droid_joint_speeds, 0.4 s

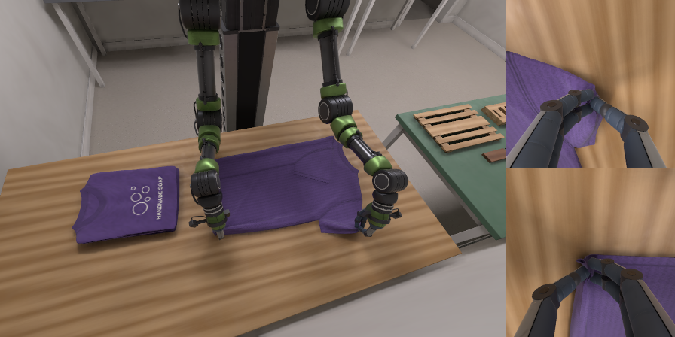R joints 12 17 94 12 -71 162, 626 -312 827, 2 0 -100, -99 -11 -2, 0, tips 0 -9 145, 12 5 146, -12 5 146. L joints 1 40 60 15 -62 157, 764 203 848, 1 0 -100, 94 -34 1, 0, tips 0 8 145, 12 -4 147, -12 -2 146. Torso joints 571. Base. Camera 892 -325 1663, -49 22 -84, 29 95 8

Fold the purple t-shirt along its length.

[0.02, -0.07, 0.15, 0.04, 0.00, 0.00, 1.00, 0.000, 0.000, 0.000, 0.000, 0.000, 0.000, 0.000, 0.000, 0.000, 0.00, -0.18, 0.50, -0.04, -0.25, 0.07, 1.00, 0.000, 0.000, 0.000, 0.000, 0.000, 0.000, 0.000, 0.000, 0.000, 0.000, 0.000, 0.000, 0.000]
